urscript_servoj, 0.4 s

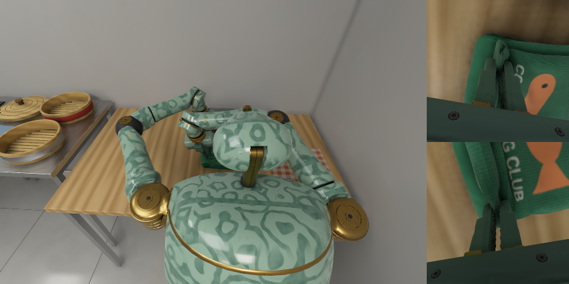R joints 131 -21 -100 71 -116 114 -131, 484 136 73, 21 -22 -95, 1 -97 23, 7. L joints 119 36 -91 89 -108 98 25, 616 140 74, 6 -22 -97, 3 -98 22, 7. Torso joints 135. Base. Camera -123 69 700, 73 4 -68, 7 -100 1
servoj([2.2871, -0.3677, -1.7434, 1.2414, -2.0217, 1.9965, -2.2874]) # right
rq_move(239) # right
servoj([2.0752, 0.6200, -1.5908, 1.5511, -1.8895, 1.7177, 0.4394]) # left
rq_move(239) # left
set_torso([0.135])
set_base([0.000, 0.000, 0.0000])

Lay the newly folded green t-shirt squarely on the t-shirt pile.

servoj([2.2552, -0.3684, -1.7486, 1.2459, -2.0330, 1.9647, -2.2568]) # right
rq_move(243) # right
servoj([2.0572, 0.6231, -1.6032, 1.5566, -1.9072, 1.7032, 0.4527]) # left
rq_move(245) # left
set_base([0.000, 0.000, 0.0001])
